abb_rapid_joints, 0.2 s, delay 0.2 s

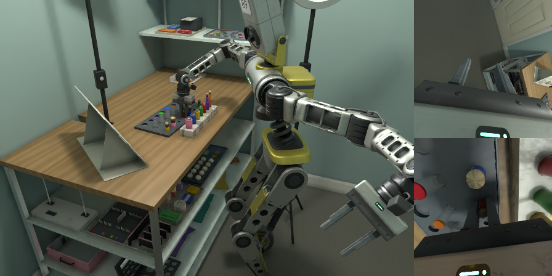R joints 92 77 -116 104 -96 66 -36, 376 -404 828, 0 0 -100, -89 45 0, 16. L joints 85 129 -74 50 128 -88 -37, 63 757 1089, 71 4 -70, 45 -80 41, 50. Torso joints 406. Base. Camera 360 1239 1606, -6 -87 -49, -100 7 0
T_ROB_R: MoveAbsJ [91.8,77.4,-115.9,103.9,-95.8,66.4,-35.5], vmax, fine, tool0;
T_ROB_R: g_MoveTo 15.7;
T_ROB_L: MoveAbsJ [84.9,128.7,-73.8,49.8,128.3,-87.8,-37.0], vmax, fine, tool0;
T_ROB_L: g_MoveTo 50.3;
Set_torso [405.8];
Set_base [0.0,0.0,0.0];

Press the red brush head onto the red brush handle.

T_ROB_R: MoveAbsJ [95.0,80.9,-113.4,108.0,-95.2,72.1,-35.5], vmax, fine, tool0;
T_ROB_R: g_MoveTo 0.3;
T_ROB_L: MoveAbsJ [84.9,128.8,-73.8,49.8,128.4,-87.8,-37.1], vmax, fine, tool0;
